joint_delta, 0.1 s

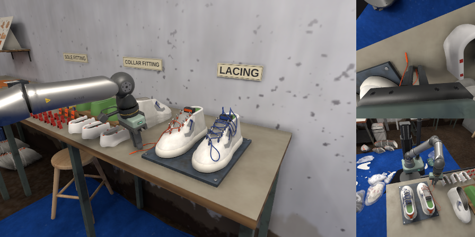R joints -72 48 -93 90 49 82 -6, 549 147 16, 17 -4 -98, 26 97 0, 13. Torso joints 245. Base. Camera 69 -349 374, 77 52 -36, 56 -83 0

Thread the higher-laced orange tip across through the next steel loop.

R500500500499500501502505
